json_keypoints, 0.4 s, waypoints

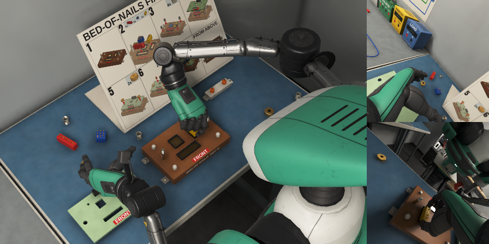R 456 -108 46, -2 12 -99, -100 8 3, 19, tips 15 23 124, 16 69 125, 6 45 63, -10 43 56, -22 41 51. L 515 126 113, 63 -67 -40, -64 -74 22, 96, tips 15 12 123, 21 -106 124, 4 -106 125, -13 -107 122, -28 -104 102. Camera -102 498 1156, 42 -43 -80, -73 -68 -1
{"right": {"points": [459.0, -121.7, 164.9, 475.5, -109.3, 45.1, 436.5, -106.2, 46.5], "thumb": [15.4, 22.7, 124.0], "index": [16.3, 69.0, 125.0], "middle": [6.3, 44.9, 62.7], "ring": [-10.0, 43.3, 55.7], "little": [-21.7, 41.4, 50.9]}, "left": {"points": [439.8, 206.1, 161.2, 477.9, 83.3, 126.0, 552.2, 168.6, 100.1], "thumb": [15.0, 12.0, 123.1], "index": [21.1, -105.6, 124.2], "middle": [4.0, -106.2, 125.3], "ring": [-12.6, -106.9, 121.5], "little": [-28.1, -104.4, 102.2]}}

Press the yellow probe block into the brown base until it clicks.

{"right": {"points": [459.5, -121.6, 166.5, 467.5, -109.2, 46.8, 443.4, -107.4, 47.8], "thumb": [18.8, 51.5, 115.2], "index": [19.6, 41.0, 115.2], "middle": [6.3, 45.0, 62.7], "ring": [-10.1, 43.6, 55.5], "little": [-21.3, 41.4, 51.0]}, "left": {"points": [442.5, 205.4, 160.6, 480.5, 82.6, 125.2, 554.7, 167.9, 99.2]}}
